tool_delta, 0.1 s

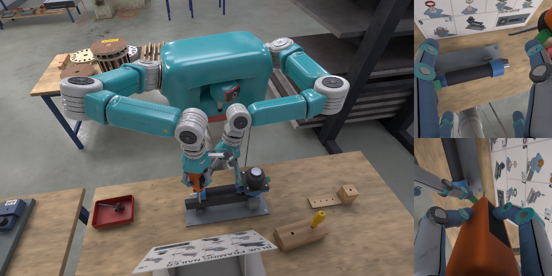R -56 576 376, -1 100 0, -71 -1 -70, 35, tips 0 -24 122, 24 0 122, 0 25 122, -24 0 122. L 18 651 447, -25 93 -27, -66 -37 -66, 126, tips 0 71 124, 73 0 123, 0 -73 123, -73 0 123. Base. Camera 962, -4 73 68, 100 5 0

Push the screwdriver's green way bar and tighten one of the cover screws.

R500499499500500500485t500532478i457496466m501459468r542496467 L500507503500500500500t500502499i500500500m500500500r500500500 B500500500
